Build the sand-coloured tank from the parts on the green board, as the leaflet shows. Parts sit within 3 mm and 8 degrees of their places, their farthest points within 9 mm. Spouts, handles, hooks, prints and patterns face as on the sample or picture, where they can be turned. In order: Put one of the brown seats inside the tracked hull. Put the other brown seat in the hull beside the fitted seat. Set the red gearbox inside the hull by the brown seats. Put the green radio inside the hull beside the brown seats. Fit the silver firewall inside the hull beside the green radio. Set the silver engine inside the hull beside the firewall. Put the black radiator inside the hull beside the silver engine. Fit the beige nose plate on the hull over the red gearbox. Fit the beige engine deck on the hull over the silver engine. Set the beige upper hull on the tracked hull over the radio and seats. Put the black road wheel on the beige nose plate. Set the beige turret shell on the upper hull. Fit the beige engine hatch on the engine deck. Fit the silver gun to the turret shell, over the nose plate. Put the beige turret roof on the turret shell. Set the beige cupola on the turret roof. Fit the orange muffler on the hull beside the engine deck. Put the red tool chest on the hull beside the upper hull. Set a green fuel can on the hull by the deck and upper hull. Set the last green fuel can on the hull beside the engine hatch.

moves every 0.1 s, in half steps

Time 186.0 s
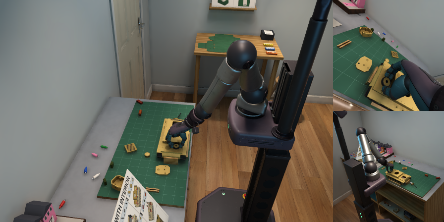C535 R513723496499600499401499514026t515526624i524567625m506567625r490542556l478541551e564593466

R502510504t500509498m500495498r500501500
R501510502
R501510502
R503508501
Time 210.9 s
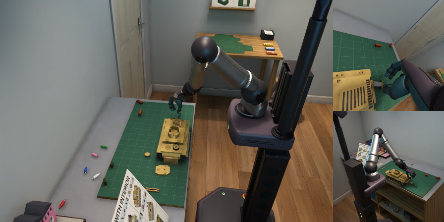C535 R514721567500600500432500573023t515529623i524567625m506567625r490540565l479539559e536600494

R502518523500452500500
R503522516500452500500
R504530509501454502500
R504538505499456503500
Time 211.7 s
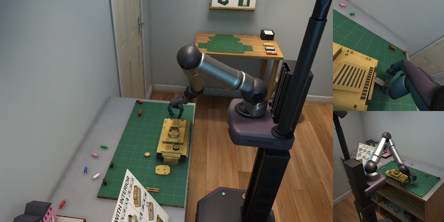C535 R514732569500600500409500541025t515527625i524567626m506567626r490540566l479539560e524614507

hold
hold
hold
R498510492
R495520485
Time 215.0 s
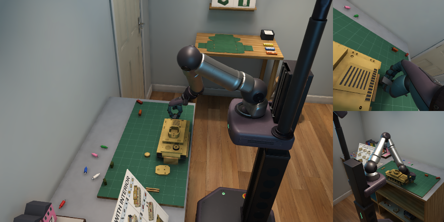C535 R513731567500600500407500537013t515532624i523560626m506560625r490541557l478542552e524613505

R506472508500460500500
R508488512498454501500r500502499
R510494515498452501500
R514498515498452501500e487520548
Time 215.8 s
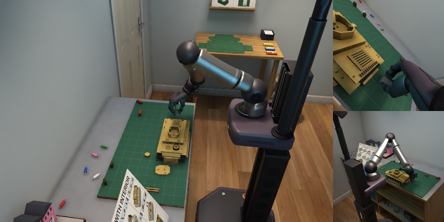C535 R515727571500600501401500489013t515532624i523560626m506560625r490543556l478542551e523614519

R516500519498452501500
R516500519498452501500
R512502516500452500500
R511504515500452500500e490530529
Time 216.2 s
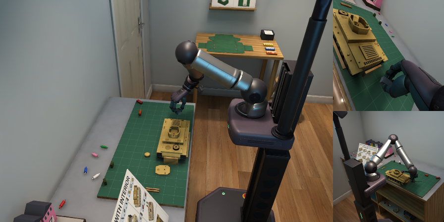C535 R518727574500600500407500462013t515532624i523560626m506560625r490543556l478542551e522618527

R509510509500458500500
R507518506500468500500
R504524503498480501500
R503528501
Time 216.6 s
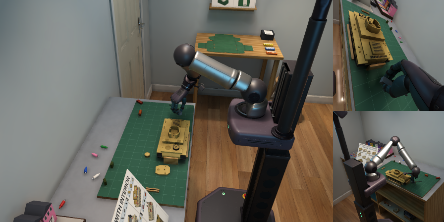C535 R519729575500600500418500442013t515532624i523560626m506560625r490543556l478542551e521623530

R502528499500496500500
R501528497
R502528499
R502528499
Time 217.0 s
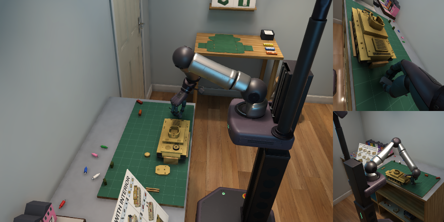C535 R519734575500600500420500440013t515532624i523560626m506560625r490543556l478542551e520626532

R503528501
R502528499
R502522499
hold
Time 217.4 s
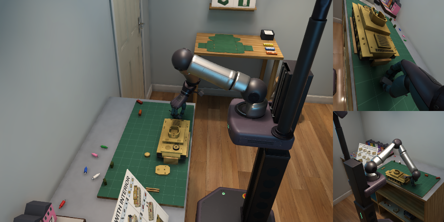C535 R519740575500600500420500440013t515532624i523560626m506560625r490543556l478542551e519629534

hold
hold
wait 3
R502500499
hold
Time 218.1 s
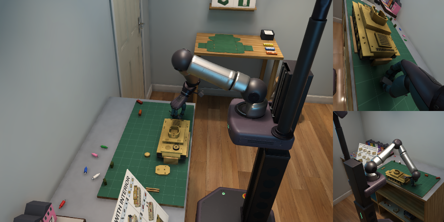C535 R519740575500600500420500440013t515532624i523560626m506560625r490543556l478542551e519630534

hold
Rt500507498i500496499m500496499
Rt500501500i500500501m500500501
Rt500498500i500502500m500502500
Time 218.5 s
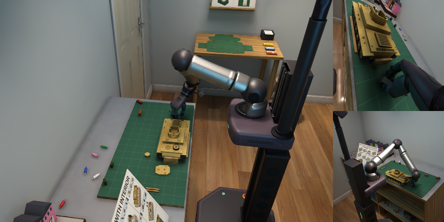C535 R519740575500600500420500440015t515531625i524561626m506561626r490543556l478542551e519630534

Rt500496500i499504500m500504500
Ri500504499m500504499
hold
Ri500502500m500502500r500498504l501498503
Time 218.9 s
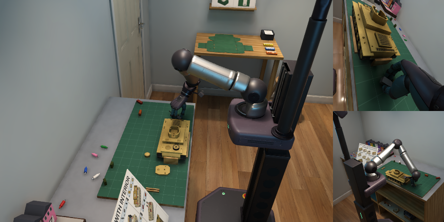C535 R519740575500600500420500440022t515528624i524565625m506565625r490543556l478542551e519630534

Ri500501500l500499503
R502490499r500498507l500499504
R502476499r500500504l500499502
R502466499500510500500t500489500i500512500m500512500r500500503l501497504
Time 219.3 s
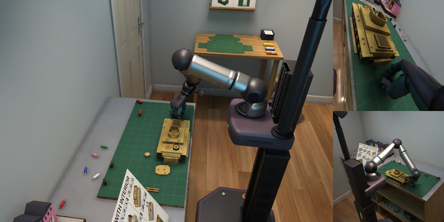C535 R519738575500600500420500440023t515527624i524566625m506566626r490541562l478540555e519629534

R502464499499524503500t500485500i500515500m500515500r500500502l501498503
R502470499499536503500r500500502l501499504
R503476501499544503500r500500502l500500502
R503480501498546501500r500500502e506474480
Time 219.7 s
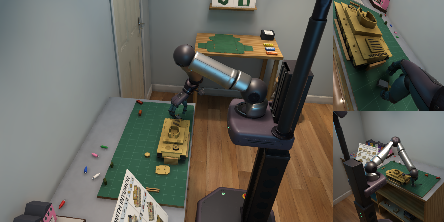C535 R519734575499600500410499457052t515513624i524580625m506581626r490541565l479538559e521623531

R503484501498548501500
R503486501500548500500r500499501
R503488501501548502500
R503486501501548502500
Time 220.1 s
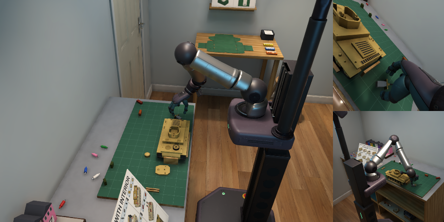C535 R519731575498600500401498483053t515512624i524581625m506581626r490540566l478538559e522619528

R504488500499548503500
R504488500499548503500
R504490500501548502500e507482468
R503492501501548502500e505484464
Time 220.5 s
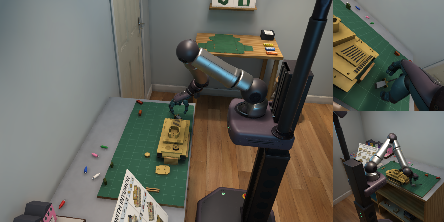C535 R519730576497600500400497508053t515512624i524581625m506581626r490540566l478538559e523615524

R503494501501548502500e506484462
R503494501501548502500
R505494502501548502500
R505494502501548502500
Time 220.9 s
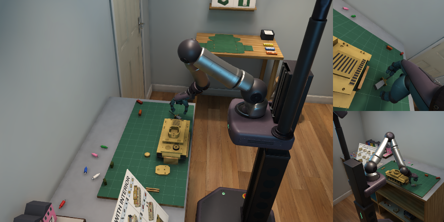C535 R519729576496600501408496538053t515512624i524581625m506581626r490540566l478538559e525612518

R505496502501546502500
R505498502501548502500e504494456
R506500504501548502500
R507502506501548502500
